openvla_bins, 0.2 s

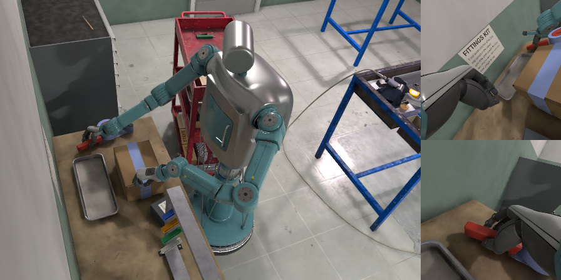R -623 20 1927, -47 77 43, -60 -63 49, 15, tips 14 32 124, 30 61 126, 5 63 125. L -276 181 1558, -28 58 77, 96 21 19, 4, tips 15 -37 124, 22 -56 125, 4 -56 125. Base. Camera 1526, 11 -67 -73

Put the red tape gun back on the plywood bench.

129 127 129 129 122 123 1 128 128 128 128 126 127 128 127 127 128 128 128 128 128 128 11 128 128 128 128 128 128 128 128 128 128 128 128
